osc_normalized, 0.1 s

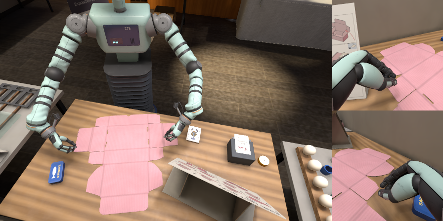R 611 -257 871, -9 64 -76, 97 21 7, 3, tips 13 31 104, 18 46 105, 4 47 105. L 608 211 908, -9 -63 -77, -98 21 -6, 0, tips 13 -32 105, 17 -43 106, 4 -44 106. Base. Camera 1058 140 1689, -62 9 -78, 9 100 4

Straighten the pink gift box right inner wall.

[-0.001, 0.006, -0.059, 0.000, 0.000, 0.000, 1.00, 0.002, 0.018, -0.006, 0.000, -0.016, 0.000, 0.000, -0.013, -0.001, -0.005, 0.050, -0.105, 0.001, -0.012, -0.001, 0.99, 0.000, 0.004, -0.006, 0.000, 0.011, -0.005, 0.000, -0.007, -0.006, 0.000, 0.000, 0.000]
